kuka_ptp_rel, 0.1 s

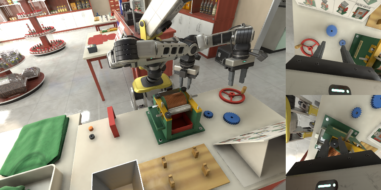R joints 118 -7 -95 104 -64 76 -24, 246 111 199, 0 0 -100, 76 65 0, 30. L joints 129 83 -107 128 -82 96 48, 344 328 232, 20 1 -98, 4 -100 0, 50. Torso joints 380. Base. Camera 809 -192 661, -77 10 -63, 21 97 -11

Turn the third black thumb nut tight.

R: PTP_REL {A1 0.05, A2 0.11, A3 0.04, A4 0.16, A5 0.02, A6 0.03, A7 0.05}
R: GRIP(29.0)
L: PTP_REL {A1 0.03, A2 0.10, A3 0.02, A4 0.06, A5 0.01, A6 0.04, A7 -0.03}
